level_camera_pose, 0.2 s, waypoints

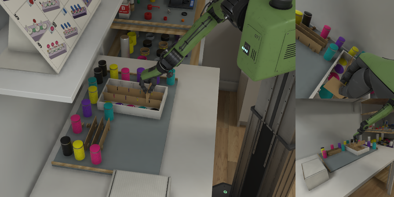R 5 1148 1363, -2 100 -1, -98 -2 18, 0, tips 16 41 124, 22 55 125, 4 55 126, -10 40 66. Base. Camera 1293, 0 66 75, 100 0 0
R501787591498600499402498518000t500500500i500500500m500500500r500500500 B500500500

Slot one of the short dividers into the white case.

R501789590497600500402497518000t500506498i500497499m500497499r500500501
